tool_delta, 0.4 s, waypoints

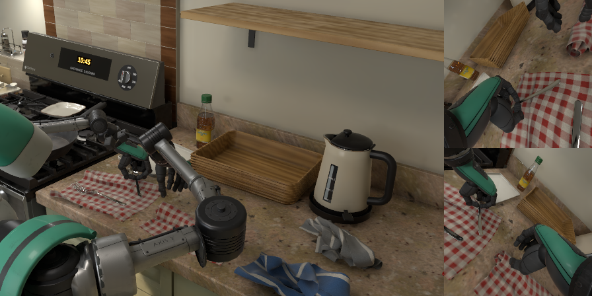R -120 644 1119, -5 100 1, 39 1 92, 26, tips 15 26 125, 21 67 125, 4 67 125, -13 68 122, -28 70 109. L -233 706 1271, -2 100 -1, -94 -3 -33, 0, tips 17 -39 106, 19 -54 108, 7 -44 65, -10 -42 57, -22 -41 52. Base. Camera 1638, 2 42 91, 100 -4 0

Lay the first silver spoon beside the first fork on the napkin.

R500500500500500500499t500501500i500500500m500500500r500501500l500500500 L501502492500499498500t500497499i500503498m500500501r500500500l500500500 B500500500
